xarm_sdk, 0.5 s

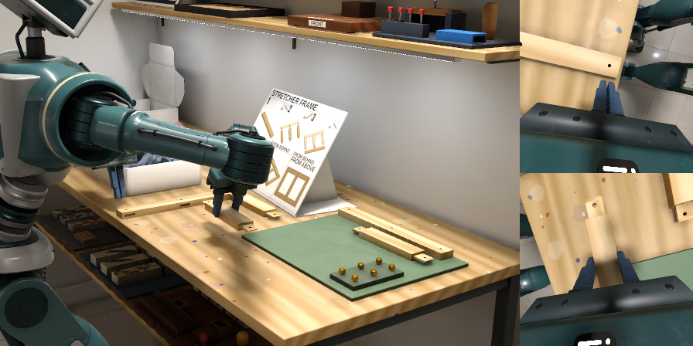R 412 -132 869, 4 40 -92, 99 -10 0, 39. L 283 178 850, -1 -30 -95, -100 4 0, 2. Base. Camera -502 -1545 1445, 56 78 -28, 81 -58 1
right.set_servo_cartesian([412.1, -132.3, 869.4, 180.0, -23.5, 84.0])
right.set_gripper_position(301)
left.set_servo_cartesian([283.0, 177.6, 849.9, -179.8, -17.6, -92.5])
left.set_gripper_position(19)
base.move(0.0, 0.0, 0.0)

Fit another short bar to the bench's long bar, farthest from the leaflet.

right.set_servo_cartesian([328.0, -47.0, 865.7, 180.4, -23.6, 86.2])
right.set_gripper_position(170)
left.set_servo_cartesian([283.1, 177.5, 850.1, -179.7, -17.6, -92.5])
left.set_gripper_position(48)
base.move(-0.1, 0.0, 0.0)
